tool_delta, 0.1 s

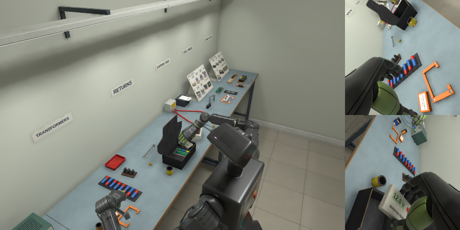R 77 987 1272, -30 93 24, -72 -5 -69, 49, tips 13 12 125, 21 76 125, 5 76 125, -13 70 122, -28 72 109. L -291 1026 803, -24 94 23, -40 12 -91, 84, tips 14 3 125, 21 -96 126, 4 -96 125, -12 -97 122, -28 -97 106. Base. Camera 1185, -1 52 86, 100 1 0

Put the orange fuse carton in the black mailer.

R500500500500500500485t500513499i500493499m500493498r500500500l500500500 L483502538502500517499t500500500i500500500m500500500r500500500l500499500 B500500500
